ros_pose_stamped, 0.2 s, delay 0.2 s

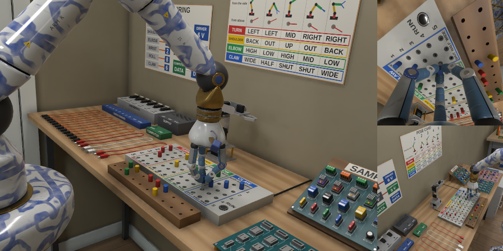R 519 -103 37, 0 0 -100, -50 86 0, 7, tips 0 -11 146, 10 5 146, -11 6 146. Base. Camera -33 -687 415, 62 73 -29, 78 -63 7
pose: {position: {x: 0.5193, y: -0.1030, z: 0.0372}, orientation: {x: -0.261, y: 0.965, z: 0.000, w: 0.001}}
gripper: {position: 0.0068}
thumb: {thumb_x: 0.0000, thumb_y: -0.0108, thumb_z: 0.1456}
index: {index_x: 0.0098, index_y: 0.0051, index_z: 0.1459}
middle: {middle_x: -0.0109, middle_y: 0.0058, middle_z: 0.1461}
base: {forward: 0.0000, left: 0.0000, turn_left: 0.000}

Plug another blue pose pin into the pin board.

pose: {position: {x: 0.5186, y: -0.1033, z: 0.0264}, orientation: {x: -0.261, y: 0.965, z: -0.001, w: 0.001}}
gripper: {position: 0.0000}
thumb: {thumb_x: 0.0000, thumb_y: 0.0005, thumb_z: 0.1399}
index: {index_x: -0.0060, index_y: -0.0037, index_z: 0.1362}
middle: {middle_x: 0.0045, middle_y: -0.0023, middle_z: 0.1367}
base: {forward: 0.0001, left: 0.0001, turn_left: 0.000}
